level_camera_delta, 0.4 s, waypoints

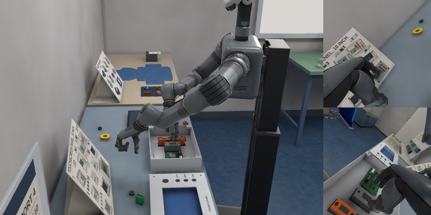R 64 823 1518, -1 100 1, 9 1 -100, 44, tips 17 16 124, 26 77 125, 6 77 125, -13 40 66. L -146 786 1294, 1 100 0, 99 -1 -14, 45, tips 17 -10 126, 27 -87 127, 6 -55 111, -13 -40 67. Base. Camera 928, 0 41 91, 100 -1 0

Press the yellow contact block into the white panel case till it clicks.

R500500500t500499500i500500500m500500500r500500500 L500500500500500500526t500522497i501482497m500511466r500500500 B500500500
